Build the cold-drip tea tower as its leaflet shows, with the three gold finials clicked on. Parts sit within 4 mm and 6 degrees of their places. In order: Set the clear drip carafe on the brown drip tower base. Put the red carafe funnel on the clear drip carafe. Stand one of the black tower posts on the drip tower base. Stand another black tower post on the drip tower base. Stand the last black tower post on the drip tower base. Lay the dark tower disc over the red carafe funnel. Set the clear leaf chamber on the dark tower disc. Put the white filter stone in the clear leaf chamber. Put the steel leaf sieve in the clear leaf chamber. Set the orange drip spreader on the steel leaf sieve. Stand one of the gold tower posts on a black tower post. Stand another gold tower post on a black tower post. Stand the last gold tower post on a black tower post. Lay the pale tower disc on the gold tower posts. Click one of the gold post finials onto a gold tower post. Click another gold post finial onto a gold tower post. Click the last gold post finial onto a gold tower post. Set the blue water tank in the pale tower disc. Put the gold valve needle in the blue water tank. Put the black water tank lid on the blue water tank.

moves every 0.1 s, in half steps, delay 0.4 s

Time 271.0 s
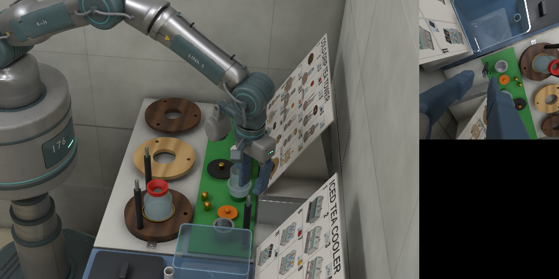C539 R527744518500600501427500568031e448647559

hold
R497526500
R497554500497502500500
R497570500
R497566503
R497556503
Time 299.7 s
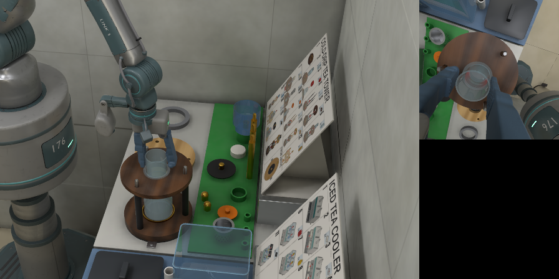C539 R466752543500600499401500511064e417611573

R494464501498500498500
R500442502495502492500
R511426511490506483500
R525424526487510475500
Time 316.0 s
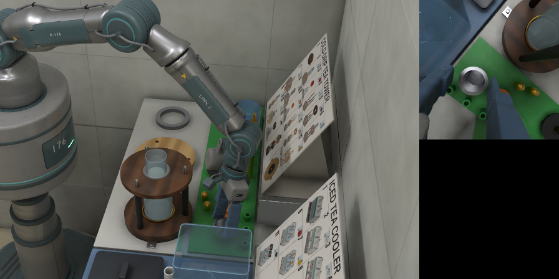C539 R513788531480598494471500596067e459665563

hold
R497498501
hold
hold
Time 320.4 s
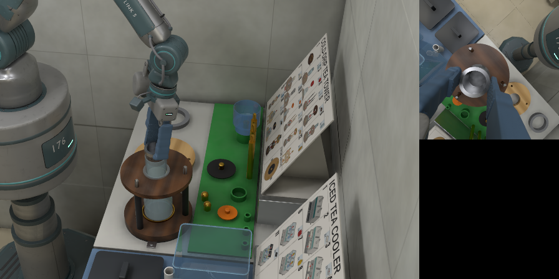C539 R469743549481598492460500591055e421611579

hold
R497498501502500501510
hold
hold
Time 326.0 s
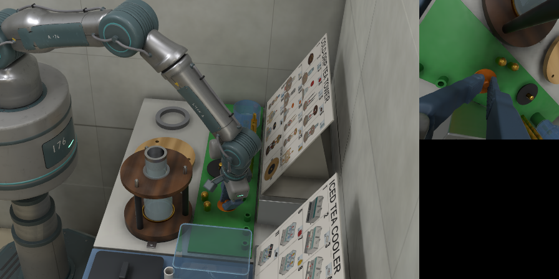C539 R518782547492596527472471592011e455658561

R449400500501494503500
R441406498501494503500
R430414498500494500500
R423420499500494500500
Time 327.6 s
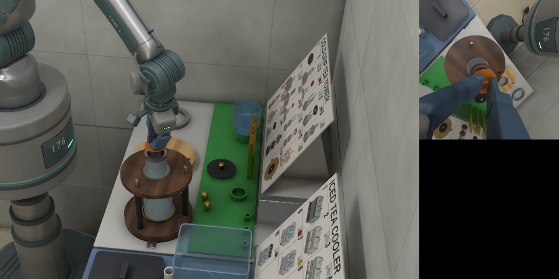C539 R471736545488596526461471588011e418613569

hold
R499502502505500502500
R500508500511500505500
R500512500511500505500
R500510500509500504500
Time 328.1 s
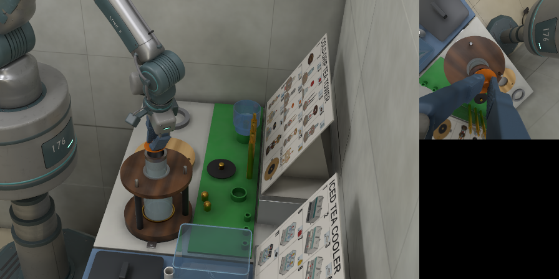C539 R471736545488596526461471588011e418613569

R499508502
R499508502
R497510503
R497510503
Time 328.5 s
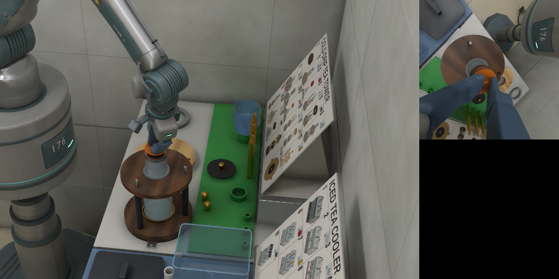C539 R471738545485593533463464585011e422616565

hold
hold
R499500502500500500507
hold
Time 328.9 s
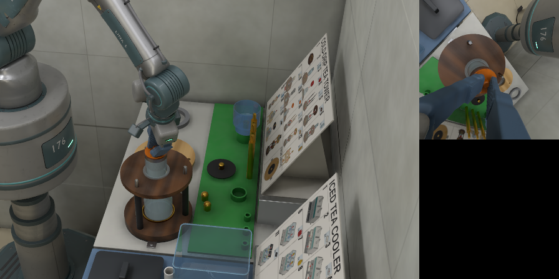C539 R471741545484593534463463585011e423618564

hold
hold
R499502502
R498498504
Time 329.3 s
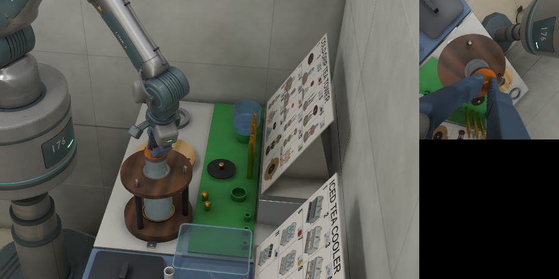C539 R471740545484593534463463585017e423618564

R498490505
R508464510498498499500
R524440520496498498503
R552444537493496497500
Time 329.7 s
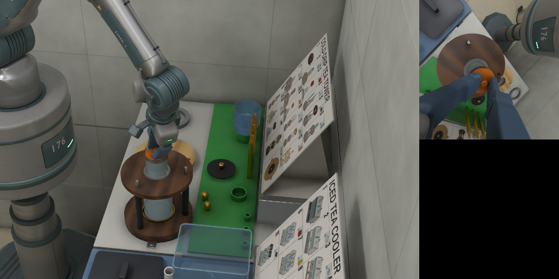C539 R471740545485593534463463585018e423618564

R575468552489492495507
R591488560487490494500
R594500562486490493505
R592510561487490491500
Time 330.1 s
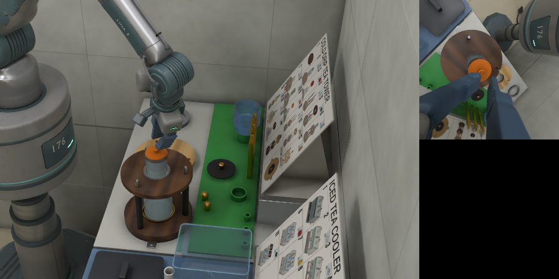C539 R479730551485594530460467585024e421614569

R590516560486490488500
R590522560486490488500
R590524560485490489500
R589532557487490490500
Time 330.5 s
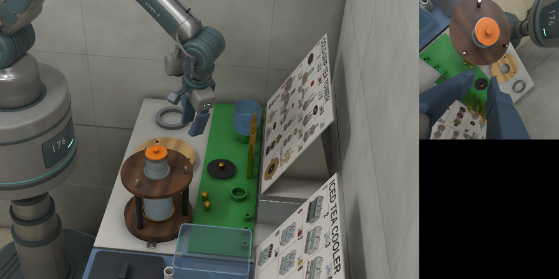C539 R497731562487597520453477585031e430617578

R586538555488490490500
R581546551488492489500
R575550550491492489500
R553552535494494491500
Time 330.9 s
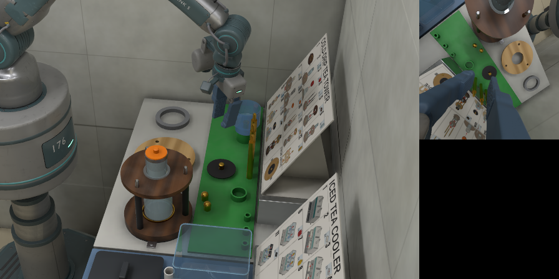C539 R516736574493599509445489583031e440625586

R530548520496496495500
R511528506498498496500
R502508501500500497500
hold
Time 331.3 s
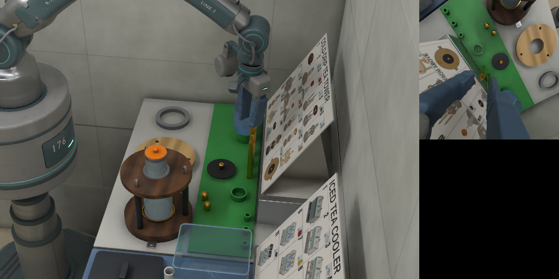C539 R532747585498600501440498580031e451635592

hold
R497498498
hold
hold
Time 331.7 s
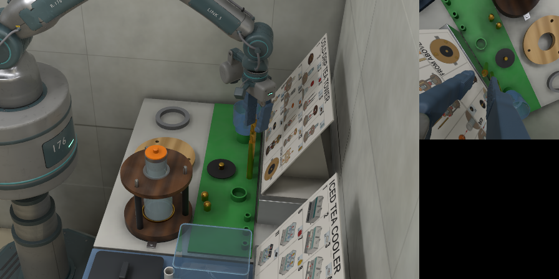C539 R534751586500600500440500580031e452638593

hold
hold
hold
hold
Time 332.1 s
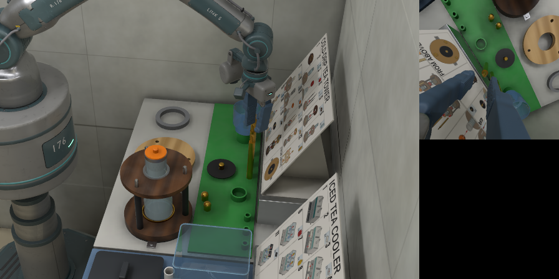C539 R534751586500600500440500580031e452638593

R497496498
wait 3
R496524499
R496550499
R497564498
R497558498
R496548499
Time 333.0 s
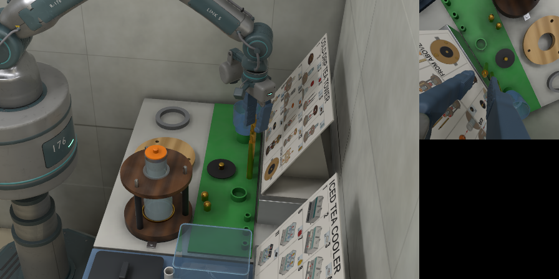C539 R534751585500600500440500580031e453638593

R497538500
R500530497
R501524496
R499512494
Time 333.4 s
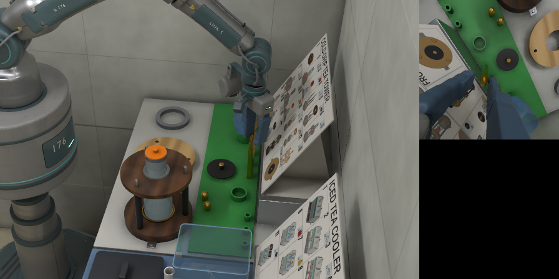C539 R534764585500600500440499580031e457645592

hold
hold
R498496499498500499479
hold
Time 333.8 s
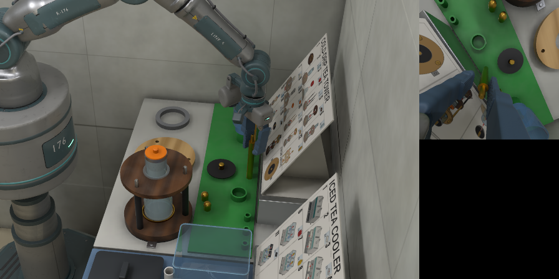C539 R534771585500600500440499580031e459649592

hold
hold
hold
hold
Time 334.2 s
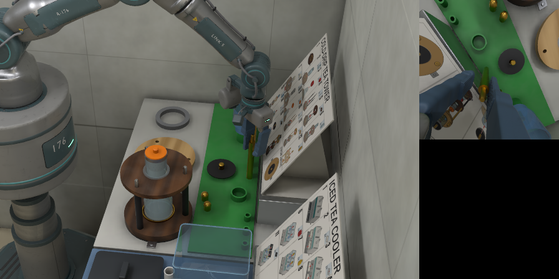C539 R534771585500600500440500580030e459648592

hold
hold
R497472500
R496446499
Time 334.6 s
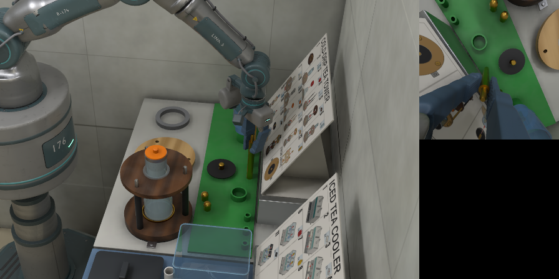C539 R534771584500600500440500580017e459648592

R488416493
R476402485500498500500
R463396472
R451402462502498501500
R439408455502496501500
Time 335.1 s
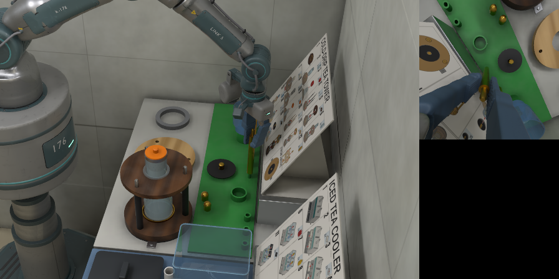C539 R533762584500600500440501580017e455642592

R434414451
R429422448499496502500
R426428445
R423432442499496502500
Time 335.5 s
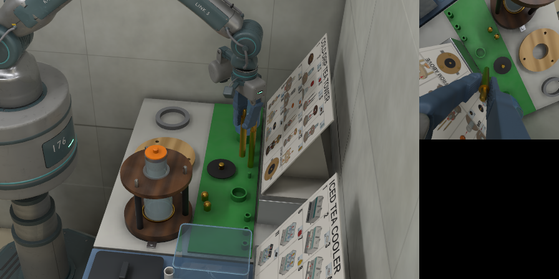C539 R524741577501600500438500578017e443627589

R421434442
R418438442500496503500
R417444440502496501500
R415450437500496500500
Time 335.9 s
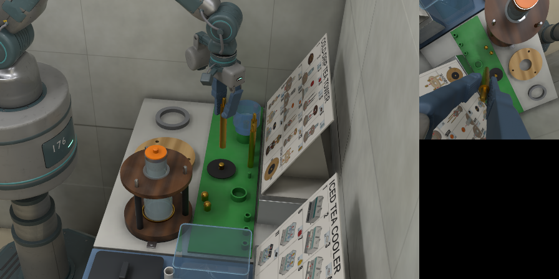C539 R509726566501600500436501577017e428614586

R414454435499496502500
R411458434499496501500
R410466435499496501500
R408478435
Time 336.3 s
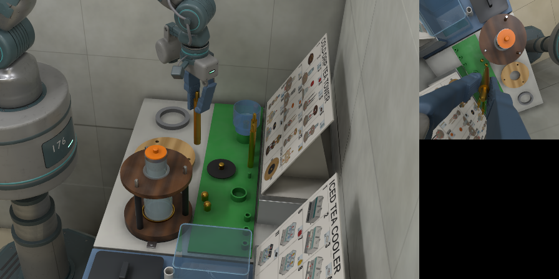C539 R492715553501600501434500575017e413606584

R410494435499498501500
R420528442499496501500
R438556452
R464568474
